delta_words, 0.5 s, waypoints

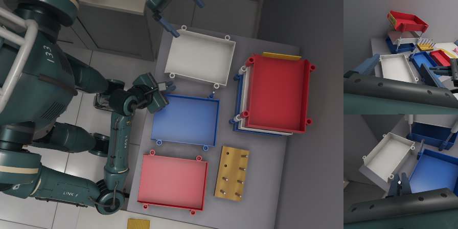R -4 988 215, 60 71 36, 52 -1 -85, 7. L 48 892 399, 70 42 -57, -61 -5 -79, 110. Base. Camera 1100, 0 99 13, 100 0 0

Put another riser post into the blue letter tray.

R left 5 down 6 away 7 ccw 1 close 7 L right 0 B500500500
